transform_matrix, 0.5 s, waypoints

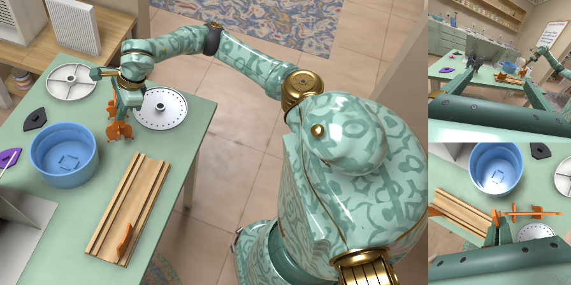R 579 -308 196, 31 8 -95, 24 -97 0, 5. L 335 368 287, 74 -67 -7, -66 -74 13, 110. Base. Camera 515 379 1112, -16 -52 -84, -98 17 9
right matrix: 0.921 0.235 0.311 0.579 0.223 -0.972 0.077 -0.308 0.320 -0.001 -0.947 0.196; gripper: 0.005
left matrix: 0.141 -0.658 0.740 0.335 0.053 -0.741 -0.669 0.368 0.989 0.134 -0.070 0.287; gripper: 0.110
base: 0.000 0.000 0.000

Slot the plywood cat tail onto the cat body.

right matrix: 0.947 0.049 0.317 0.584 0.047 -0.999 0.012 -0.323 0.318 0.003 -0.948 0.184; gripper: 0.000
left matrix: 0.141 -0.658 0.740 0.334 0.052 -0.741 -0.669 0.367 0.989 0.133 -0.070 0.288
base: 0.000 0.000 0.001
